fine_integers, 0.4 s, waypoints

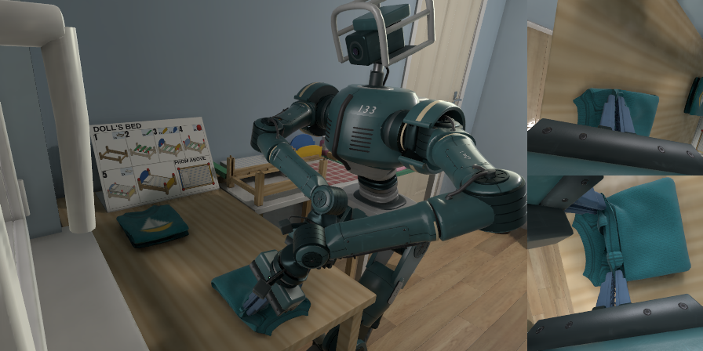R 420 184 818, 32 -4 -95, 6 -100 6, 4. L 543 197 816, 29 -44 -85, 5 -88 47, 4. Base. Camera 846 669 1312, -52 -78 -35, -84 54 5
42003,18422,81827,30490,1081,4959,404,54337,19738,81607,26331,1666,3663,402,0,0,0

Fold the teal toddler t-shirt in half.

41960,18788,81723,30914,1000,4959,0,54330,20029,81506,26324,1656,3667,0,-22,25,2
